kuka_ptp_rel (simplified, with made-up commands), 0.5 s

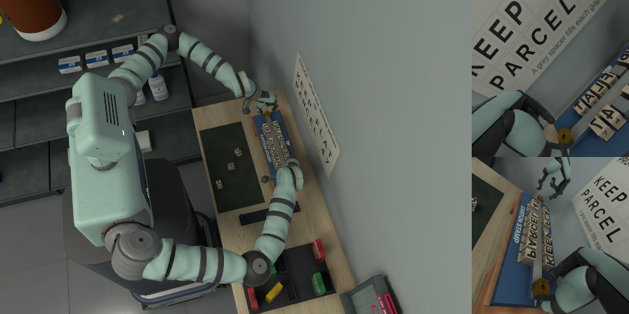R joints 67 33 -65 81 84 -57 17, 543 -6 90, 0 0 -100, 54 84 0, 9, tips 12 24 105, 13 54 106, 6 37 55. L joints 62 67 -70 105 63 -66 83, 541 259 113, 0 0 -100, -100 1 0, 20, tips 13 -16 105, 13 -63 105, 6 -36 62. Torso joints 280. Base. Camera 276 -512 1321, 7 45 -89, 97 -24 -4

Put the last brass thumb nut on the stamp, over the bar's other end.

R: PTP_REL {A1 -1.03, A2 -3.35, A3 -1.08, A4 7.67, A5 -23.14, A6 -20.38, A7 57.69}
R: GRIP(0.0)
R: SET_thumb({thumb_x 1.0, thumb_y 2.2, thumb_z -0.5})
R: SET_index({index_x 0.4, index_y -2.0, index_z -0.5})
R: SET_middle({middle_x 0.0, middle_y 0.0, middle_z -1.2})
L: PTP_REL {A1 0.01, A2 -0.03, A3 -0.01, A4 -0.09, A5 0.02, A6 0.05, A7 -0.07}
